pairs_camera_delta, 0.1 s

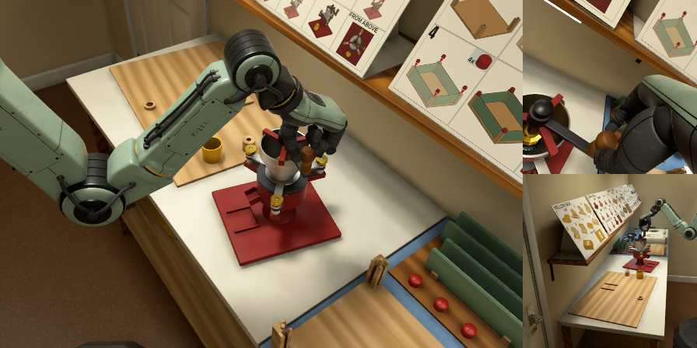R 88 -41 864, -3 70 72, 94 -22 26, 14, tips 20 34 148, 20 79 150, 8 54 76, -13 51 67. Base. Camera 885, 3 -70 -71

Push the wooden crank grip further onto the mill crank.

position x=+0 y=-1 z=-1 rotation rx=+0.0 ry=-0.1 rz=+0.0 grip=-1 thumb thumb_x=+0 thumb_y=-1 thumb_z=+0 index index_x=+0 index_y=+0 index_z=-1 middle middle_x=+0 middle_y=+0 middle_z=+0 ring ring_x=+0 ring_y=+0 ring_z=+0 | base forward=+0 left=+0 turn_left=+0.0
